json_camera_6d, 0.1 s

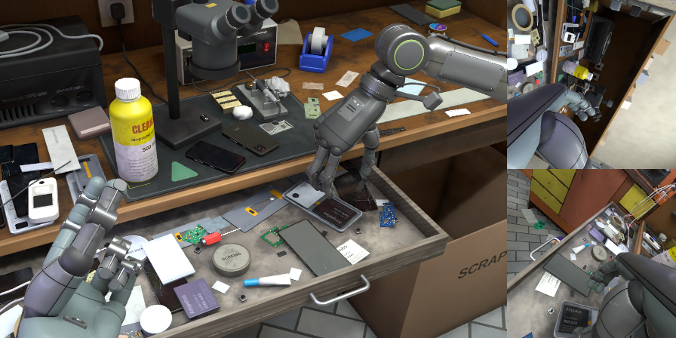R 168 16 1039, 6 73 68, -86 38 -33, 69, tips 18 12 148, 28 99 149, 7 99 149, -12 48 79, -26 46 71. L -138 26 538, 41 -90 18, 33 -4 -94, 86, tips 18 -4 148, 28 -108 149, 8 -108 149, -12 -48 78, -25 -47 71. Camera 749, 2 -80 -60
{"right": {"position": [0.168, 0.016, 1.039], "rotation": [0.504, 0.565, -0.653, -0.861, 0.384, -0.333], "gripper": 0.069, "thumb": [0.018, 0.012, 0.148], "index": [0.028, 0.099, 0.149], "middle": [0.007, 0.099, 0.149], "ring": [-0.012, 0.048, 0.079], "little": [-0.026, 0.046, 0.071]}, "left": {"position": [-0.138, 0.026, 0.538], "rotation": [-0.852, -0.443, -0.279, 0.329, -0.038, -0.943], "gripper": 0.086, "thumb": [0.018, -0.004, 0.148], "index": [0.028, -0.108, 0.149], "middle": [0.008, -0.108, 0.149], "ring": [-0.012, -0.048, 0.078], "little": [-0.025, -0.047, 0.071]}}

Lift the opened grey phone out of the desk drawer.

{"right": {"position": [0.162, 0.024, 1.046], "rotation": [0.646, 0.491, -0.585, -0.764, 0.428, -0.484], "gripper": 0.069, "thumb": [0.018, 0.012, 0.148], "index": [0.028, 0.099, 0.149], "middle": [0.007, 0.099, 0.149], "ring": [-0.012, 0.048, 0.079], "little": [-0.025, 0.046, 0.071]}, "left": {"position": [-0.138, 0.026, 0.538], "rotation": [-0.852, -0.444, -0.280, 0.330, -0.039, -0.943], "gripper": 0.086, "thumb": [0.018, -0.004, 0.148], "index": [0.028, -0.108, 0.149], "middle": [0.008, -0.108, 0.149], "ring": [-0.012, -0.048, 0.078], "little": [-0.025, -0.047, 0.071]}}
